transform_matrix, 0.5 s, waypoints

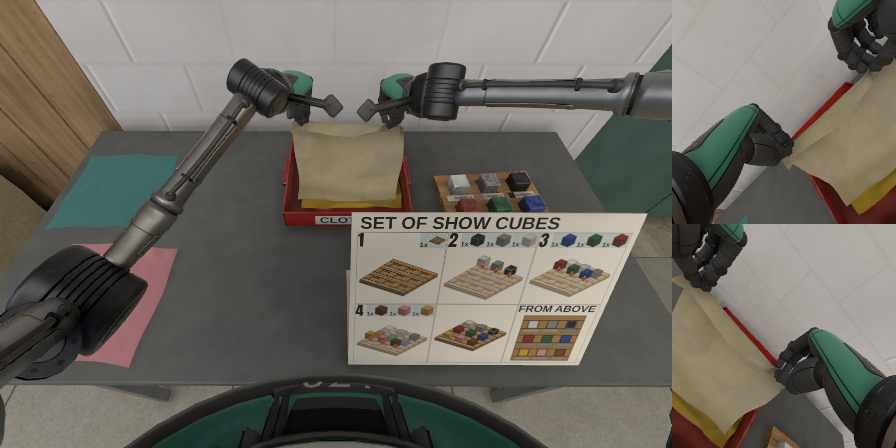R 628 -111 214, 30 -2 -95, 92 25 29, 0, tips 16 40 123, 21 55 124, 4 53 125, -13 50 122, -27 52 109. L 629 68 220, 30 1 -95, -92 25 -29, 0, tips 13 -41 124, 21 -49 125, 3 -50 126, -13 -47 122, -27 -49 109. Base. Head 0 54. Camera 80 0 619, 58 0 -82, 0 -100 0
right matrix: -0.236 0.924 0.302 0.628 0.967 0.253 -0.019 -0.111 -0.094 0.288 -0.953 0.214; gripper: 0.000; thumb: 0.016 0.040 0.123; index: 0.021 0.055 0.124; middle: 0.004 0.053 0.125; ring: -0.013 0.050 0.122; little: -0.027 0.052 0.109
left matrix: -0.233 -0.925 0.301 0.629 -0.969 0.247 0.009 0.068 -0.082 -0.289 -0.954 0.220; gripper: 0.000; thumb: 0.013 -0.041 0.124; index: 0.021 -0.049 0.125; middle: 0.003 -0.050 0.126; ring: -0.013 -0.047 0.122; little: -0.027 -0.049 0.109
base: 0.000 0.000 0.000
head: -0.001 0.942

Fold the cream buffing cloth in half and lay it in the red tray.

right matrix: -0.233 0.911 0.341 0.668 0.967 0.254 -0.019 -0.111 -0.104 0.326 -0.940 0.173; thumb: 0.016 0.043 0.122; index: 0.020 0.053 0.124; middle: 0.004 0.052 0.124
left matrix: -0.230 -0.913 0.338 0.670 -0.969 0.248 0.009 0.068 -0.092 -0.325 -0.941 0.178; thumb: 0.016 -0.051 0.121; index: 0.020 -0.045 0.124; middle: 0.004 -0.047 0.124; ring: -0.013 -0.048 0.122; little: -0.027 -0.050 0.109
head: -0.004 0.940
